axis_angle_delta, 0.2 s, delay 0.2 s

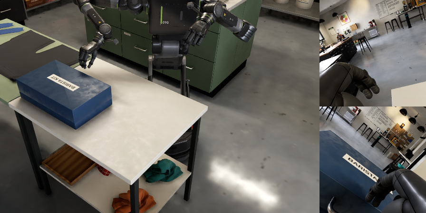R 367 -476 139, 35 -26 -90, 72 -54 44, 23, tips 15 28 124, 24 66 125, 7 66 125, -10 41 66, -21 39 60. L 600 25 382, 27 -42 -86, -86 31 -42, 32, tips 15 -23 124, 24 -70 125, 6 -70 126, -10 -40 66, -21 -39 59. Base. Camera 1886 -128 1044, -79 3 -61, 1 100 3

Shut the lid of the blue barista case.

right position: 0.2 -0.2 -0.2; rotation: 0.38 0.91 -0.17 0.1; gripper: 2.3; thumb: 0.0 0.0 0.0; index: 0.0 0.0 0.0; middle: 0.0 -0.1 -0.1; ring: 0.0 0.0 0.0; little: 0.0 0.0 0.0
left position: 0.3 -0.2 -0.1; rotation: 0.51 0.86 0.02 0.2; gripper: 3.2; thumb: 0.0 0.0 0.0; index: 0.0 0.0 0.0; middle: 0.0 0.0 0.0; ring: 0.0 0.0 0.0; little: 0.0 0.0 0.0
base: -2.7 2.1 0.0
